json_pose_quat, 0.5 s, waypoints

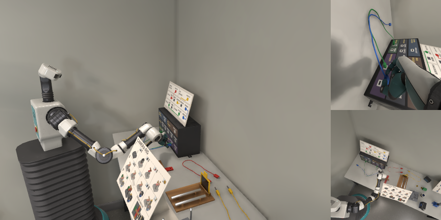R 626 -438 82, 64 -23 -73, 34 94 0, 8, tips 17 30 108, 18 61 109, 6 45 63, -10 43 55, -22 42 50. Base. Camera -198 -1491 824, 57 75 -33, 79 -61 -2
{"arm": {"position": [0.626, -0.438, 0.082], "rotation": [0.362, 0.160, 0.916, -0.063], "gripper": 0.008, "thumb": [0.017, 0.030, 0.108], "index": [0.018, 0.061, 0.109], "middle": [0.006, 0.045, 0.063], "ring": [-0.010, 0.043, 0.055], "little": [-0.022, 0.042, 0.050]}, "base": [0.000, 0.000, 0.000]}

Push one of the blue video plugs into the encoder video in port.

{"arm": {"position": [0.634, -0.439, 0.048], "rotation": [0.348, 0.175, 0.918, -0.075], "gripper": 0.000, "thumb": [0.017, 0.040, 0.102], "index": [0.020, 0.050, 0.103], "ring": [-0.011, 0.043, 0.055]}}
